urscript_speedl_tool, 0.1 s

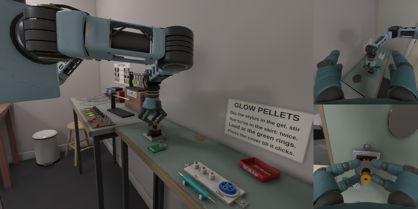R -16 263 717, 0 100 0, 79 0 62, 18, tips 19 -17 109, 19 17 109, -19 17 109, -19 -17 109. L -223 -64 864, 88 13 -45, -46 4 -89, 112, tips 19 66 131, 19 -66 131, -19 -66 131, -19 66 131. Base. Camera 316, 0 22 97, 100 -2 0

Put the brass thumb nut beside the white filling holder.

speedl(in_tool([-0.005, 0.009, -0.010, 0.00, 0.00, 0.00]), a=5) # right
rq_move(215) # right
set_thumb([0.000, 0.000, 0.000]) # right
set_index([0.000, 0.000, 0.000]) # right
set_middle([0.000, 0.000, 0.000]) # right
set_ring([0.000, 0.000, 0.000]) # right
speedl(in_tool([0.000, 0.000, 0.000, 0.00, 0.00, 0.00]), a=5) # left
rq_move(0) # left
set_thumb([0.000, 0.000, 0.000]) # left
set_index([0.000, 0.000, 0.000]) # left
set_middle([0.000, 0.000, 0.000]) # left
set_ring([0.000, 0.000, 0.000]) # left
set_base([0.000, 0.000, 0.00])
